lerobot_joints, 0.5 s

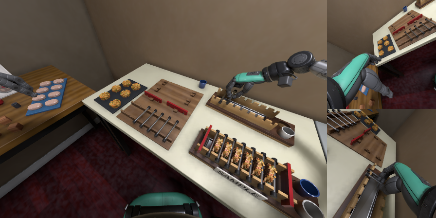R joints 91 78 -86 93 115 -55 -43, 531 -346 82, 5 4 -100, 65 76 7, 5, tips 15 37 125, 23 57 125, 7 56 125, -10 42 59, -22 40 54. L joints 70 124 -48 126 125 -60 -20, 346 394 220, 0 -1 -100, -90 43 0, 96, tips 15 12 123, 21 -106 124, 4 -106 125, -13 -107 122, -28 -104 102. Torso joints 233. Base. Camera 144 -3 423, 67 -2 -74, -3 -100 0
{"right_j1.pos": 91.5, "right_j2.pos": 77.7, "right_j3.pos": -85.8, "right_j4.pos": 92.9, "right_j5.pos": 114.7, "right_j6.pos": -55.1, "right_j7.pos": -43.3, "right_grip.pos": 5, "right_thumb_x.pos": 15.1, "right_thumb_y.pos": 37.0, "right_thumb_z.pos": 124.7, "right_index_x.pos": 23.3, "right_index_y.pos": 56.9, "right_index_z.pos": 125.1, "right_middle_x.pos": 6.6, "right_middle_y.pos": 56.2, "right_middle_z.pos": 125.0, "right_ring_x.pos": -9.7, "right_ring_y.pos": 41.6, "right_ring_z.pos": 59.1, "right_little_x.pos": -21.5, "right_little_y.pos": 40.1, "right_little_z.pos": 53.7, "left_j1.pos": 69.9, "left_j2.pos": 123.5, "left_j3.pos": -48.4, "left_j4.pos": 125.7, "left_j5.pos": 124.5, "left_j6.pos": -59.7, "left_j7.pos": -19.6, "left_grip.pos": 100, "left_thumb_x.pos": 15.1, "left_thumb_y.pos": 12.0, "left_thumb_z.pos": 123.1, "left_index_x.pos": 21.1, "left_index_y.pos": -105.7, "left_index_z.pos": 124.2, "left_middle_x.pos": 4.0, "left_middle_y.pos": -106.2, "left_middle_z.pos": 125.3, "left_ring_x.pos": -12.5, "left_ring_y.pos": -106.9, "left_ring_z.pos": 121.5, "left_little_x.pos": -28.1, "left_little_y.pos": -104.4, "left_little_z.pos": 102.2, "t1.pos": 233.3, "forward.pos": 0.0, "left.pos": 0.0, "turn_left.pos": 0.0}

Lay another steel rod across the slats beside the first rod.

{"right_j1.pos": 89.4, "right_j2.pos": 77.5, "right_j3.pos": -86.2, "right_j4.pos": 92.6, "right_j5.pos": 114.8, "right_j6.pos": -52.9, "right_j7.pos": -45.2, "right_grip.pos": 0, "right_thumb_x.pos": 15.3, "right_thumb_y.pos": 42.7, "right_thumb_z.pos": 123.2, "right_index_x.pos": 22.8, "right_index_y.pos": 54.8, "right_index_z.pos": 124.0, "right_middle_x.pos": 6.3, "right_middle_y.pos": 52.8, "right_middle_z.pos": 123.5, "right_ring_x.pos": -9.8, "right_ring_y.pos": 41.0, "right_ring_z.pos": 59.0, "right_little_x.pos": -21.2, "right_little_y.pos": 40.1, "right_little_z.pos": 53.6, "left_j1.pos": 69.9, "left_j2.pos": 123.5, "left_j3.pos": -48.4, "left_j4.pos": 125.7, "left_j5.pos": 124.5, "left_j6.pos": -59.7, "left_j7.pos": -19.6, "left_grip.pos": 100, "left_thumb_x.pos": 15.1, "left_thumb_y.pos": 12.0, "left_thumb_z.pos": 123.1, "left_index_x.pos": 21.1, "left_index_y.pos": -105.7, "left_index_z.pos": 124.2, "left_middle_x.pos": 4.0, "left_middle_y.pos": -106.2, "left_middle_z.pos": 125.3, "left_ring_x.pos": -12.5, "left_ring_y.pos": -106.9, "left_ring_z.pos": 121.5, "left_little_x.pos": -28.1, "left_little_y.pos": -104.4, "left_little_z.pos": 102.2, "t1.pos": 233.3, "forward.pos": 0.0, "left.pos": -0.1, "turn_left.pos": 0.0}
